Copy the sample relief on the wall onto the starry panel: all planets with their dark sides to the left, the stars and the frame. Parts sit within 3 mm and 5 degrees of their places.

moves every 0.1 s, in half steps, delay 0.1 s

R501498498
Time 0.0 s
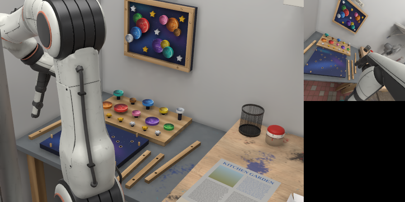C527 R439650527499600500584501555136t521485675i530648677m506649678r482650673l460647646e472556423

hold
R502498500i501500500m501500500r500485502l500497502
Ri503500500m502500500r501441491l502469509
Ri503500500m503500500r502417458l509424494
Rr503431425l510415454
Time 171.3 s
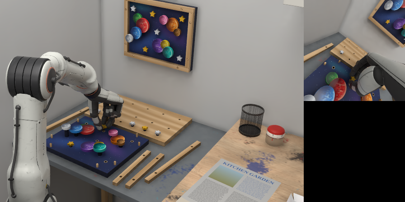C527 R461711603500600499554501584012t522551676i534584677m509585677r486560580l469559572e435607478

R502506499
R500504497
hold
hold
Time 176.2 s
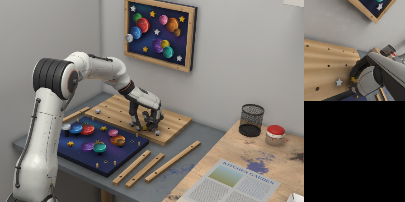C527 R501713608500600500595500531019t521546676i534587678m509587678r486557593l469555584e444616498

Rt500504500i500496500m500495500
R500498497t500504500i500496500m500495500
Rt500499500i500495500m500499500
Rt500501499i499500500m500499499
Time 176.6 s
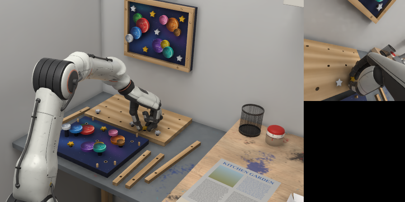C527 R501713608500600500595500531014t522548677i534584678m509583678r486557593l469555584e444616498

Rt500507498i499499499m500497498r500500499l501500499
Rt501512497i499497499m500495498r500500496l501501496
Rt501510498
Rt500508498i499496499r500500496l501501496
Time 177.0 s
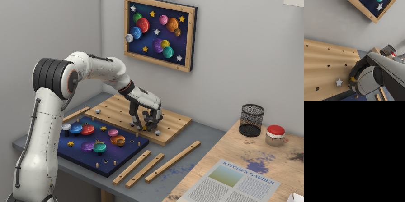C527 R501713608500600500595500531012t522550676i534583678m509583678r486557591l470556582e444616498

Rr500500496l501501497
Rr500500496l501501497
Rr500501496l500501497
Rr499501496l500501497
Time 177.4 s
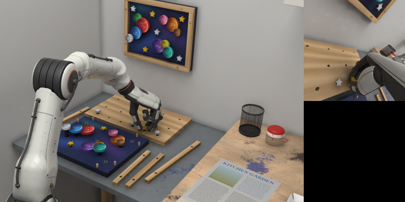C527 R501713608500600500595500531012t521549676i533583678m509583678r486558585l470558577e444616498

R500494497
R500488497r499501496l500501497
R500480497
R499476498
